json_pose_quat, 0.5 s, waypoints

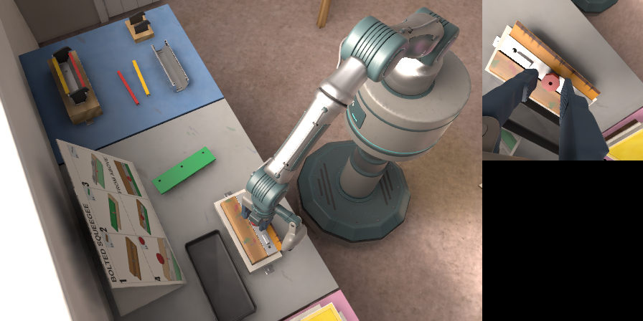R 541 402 919, 0 0 -100, -69 72 0, 42. Base. Camera 665 822 2111, -7 -46 -88, -99 12 1
{"arm": {"position": [0.541, 0.402, 0.919], "rotation": [0.000, 0.373, -0.928, 0.001], "gripper": 0.042}, "base": [0.000, 0.000, 0.000]}

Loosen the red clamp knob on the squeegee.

{"arm": {"position": [0.564, 0.406, 0.918], "rotation": [-0.002, -0.186, -0.983, 0.000]}}
